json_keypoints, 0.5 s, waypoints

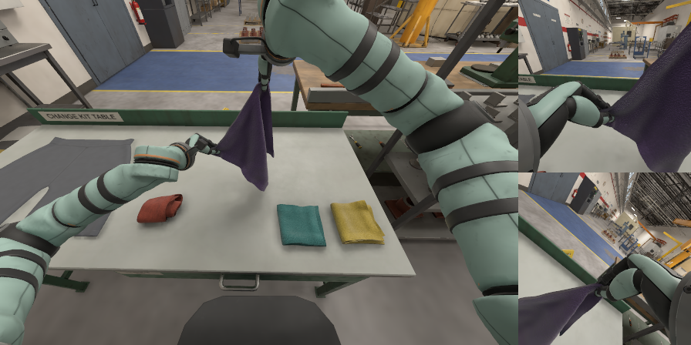R 564 -8 582, 27 12 -95, 96 -2 27, 0, tips 10 31 105, 18 38 104, 4 41 106. L 528 127 408, 40 -60 -69, -88 -46 -11, 0, tips 12 -34 105, 18 -42 106, 3 -41 105. Base. Head 0 42. Camera 141 1 752, 65 0 -76, 0 -100 0
{"right": {"points": [531.4, -22.5, 696.5, 554.5, -8.1, 579.2, 573.7, -8.4, 584.6], "thumb": [10.4, 31.5, 105.0], "index": [18.2, 37.8, 104.0], "middle": [3.6, 41.5, 105.7]}, "left": {"points": [479.8, 199.6, 490.6, 519.0, 122.9, 406.5, 536.6, 132.1, 408.7], "thumb": [12.3, -33.9, 104.6], "index": [18.0, -42.2, 105.5], "middle": [3.0, -41.0, 105.0]}, "base": [0.0, 0.0, 0.000], "head": [0.001, 0.731]}

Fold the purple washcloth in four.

{"right": {"points": [538.6, -53.8, 668.1, 553.2, -25.0, 552.1, 572.8, -25.7, 556.1], "thumb": [18.8, 72.0, 79.8], "index": [13.3, 13.9, 88.1], "middle": [4.4, 26.4, 96.4]}, "left": {"points": [510.0, 232.9, 536.5, 529.1, 164.1, 439.6, 548.2, 169.8, 441.4], "thumb": [19.1, -72.1, 80.3], "index": [14.3, -15.5, 90.1], "middle": [4.2, -28.1, 97.5]}, "base": [-0.3, -0.1, 0.000], "head": [-0.002, 0.731]}
